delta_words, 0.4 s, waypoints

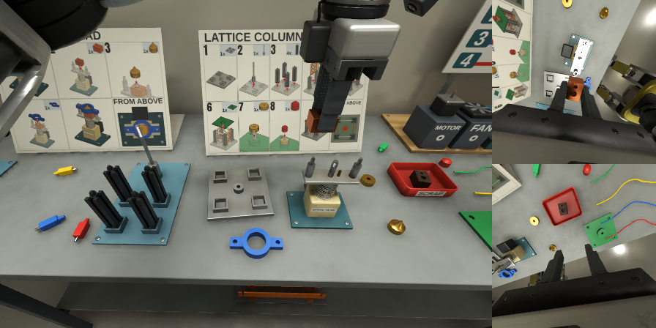R 407 189 258, 0 100 0, 98 0 -18, 42. L 110 162 270, 0 100 0, 5 0 -100, 26. Base. Head 7 43. Camera 385, 0 69 73, 100 0 0

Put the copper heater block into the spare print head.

R right 0 tipaway 0 L right 44 down 46 near 7 cw 4 close 26 B500500500
